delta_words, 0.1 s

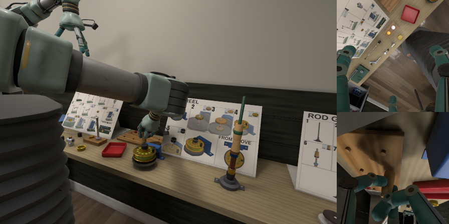R -111 326 728, -37 87 34, -79 -10 -61, 22, tips 0 -20 136, -18 -10 95, -13 9 149. L -426 -79 718, 0 100 0, 76 0 -65, 142, tips 0 82 147, 71 -41 147, -71 -41 147. Base. Camera 378, 1 24 97, 100 -5 0

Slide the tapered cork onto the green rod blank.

R right 3 up 47 near 3 tipaway 0 close 15t500503498i500500500m502496499 L right 0 B500500500
